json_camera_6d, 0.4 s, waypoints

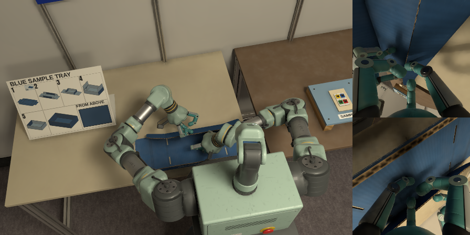R 111 137 1480, -37 29 88, -61 -80 1, 9, tips 0 0 146, 16 9 108, -17 9 108. L 62 63 1493, 53 66 53, -64 -10 76, 15, tips 0 -9 141, 16 -9 108, -17 -9 108. Base. Camera 1335, -8 -54 -84
{"right": {"position": [0.111, 0.137, 1.480], "rotation": [-0.702, 0.531, -0.475, -0.607, -0.795, 0.007], "gripper": 0.009, "thumb": [0.000, 0.000, 0.146], "index": [0.016, 0.009, 0.108], "middle": [-0.017, 0.009, 0.108]}, "left": {"position": [0.062, 0.063, 1.493], "rotation": [-0.556, 0.742, -0.373, -0.641, -0.097, 0.761], "gripper": 0.015, "thumb": [0.000, -0.009, 0.141], "index": [0.016, -0.009, 0.108], "middle": [-0.017, -0.009, 0.108]}, "base": [0.000, 0.000, 0.000]}

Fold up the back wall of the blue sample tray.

{"right": {"position": [0.115, 0.142, 1.490], "rotation": [-0.705, 0.531, -0.471, -0.611, -0.791, 0.022], "gripper": 0.029, "thumb": [0.000, -0.029, 0.156], "index": [0.016, 0.009, 0.108], "middle": [-0.017, 0.010, 0.108]}, "left": {"position": [0.062, 0.071, 1.496], "rotation": [-0.564, 0.734, -0.378, -0.640, -0.098, 0.762], "gripper": 0.000, "thumb": [0.000, 0.000, 0.147], "index": [0.016, -0.010, 0.109], "middle": [-0.017, -0.010, 0.109]}, "base": [0.000, 0.000, 0.000]}
